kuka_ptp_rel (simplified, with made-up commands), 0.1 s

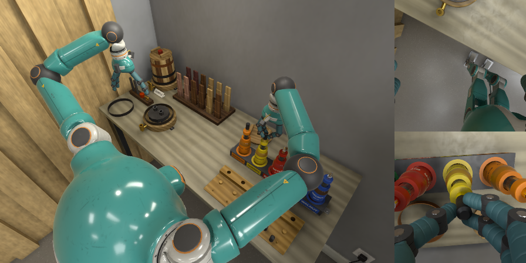R joints 103 43 -69 66 97 -97 -43, 576 -114 1040, 0 6 -100, 1 100 6, 3, tips 0 -11 145, 12 11 146, -12 8 147. L joints 123 111 -79 116 -60 110 -29, 306 399 1173, 0 0 -100, 42 -91 0, 126, tips 0 75 145, 12 -74 147, -12 -74 147. Torso joints 467. Base. Camera -46 -370 1726, 47 51 -72, 70 -72 -5

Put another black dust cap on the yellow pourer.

R: GRIP(0.0)
R: SET_thumb({thumb_x 0.0, thumb_y -2.0, thumb_z 1.0})
R: SET_index({index_x 0.0, index_y 3.2, index_z 2.0})
